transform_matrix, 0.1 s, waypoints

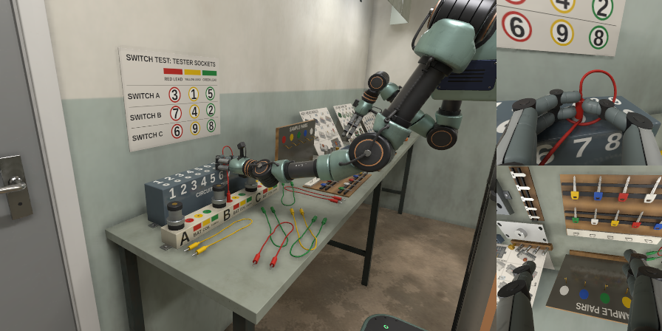R 428 -293 223, 42 -15 -89, -6 98 -19, 126, tips 0 -75 146, 12 74 147, -12 74 147. L 730 244 150, 98 -21 0, -21 -98 2, 4, tips 0 12 129, 12 -6 131, -12 -11 130. Base. Camera 42 1017 420, 57 -78 -28, -81 -59 1
right matrix: -0.906 -0.055 0.421 0.428 -0.131 0.980 -0.153 -0.293 -0.404 -0.194 -0.894 0.223; gripper: 0.126; thumb: 0.000 -0.075 0.146; index: 0.012 0.074 0.147; middle: -0.012 0.074 0.147
left matrix: 0.001 -0.209 0.978 0.730 0.018 -0.978 -0.209 0.244 1.000 0.018 0.003 0.150; gripper: 0.004; thumb: 0.000 0.012 0.129; index: 0.012 -0.006 0.131; middle: -0.012 -0.011 0.130
base: 0.000 0.000 0.000

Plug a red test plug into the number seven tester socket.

right matrix: -0.905 -0.052 0.422 0.428 -0.127 0.980 -0.153 -0.293 -0.406 -0.192 -0.894 0.223
left matrix: 0.001 -0.209 0.978 0.730 0.019 -0.978 -0.209 0.243 1.000 0.019 0.003 0.145; gripper: 0.000; thumb: 0.000 0.010 0.128; index: 0.012 -0.003 0.130; middle: -0.012 -0.008 0.129
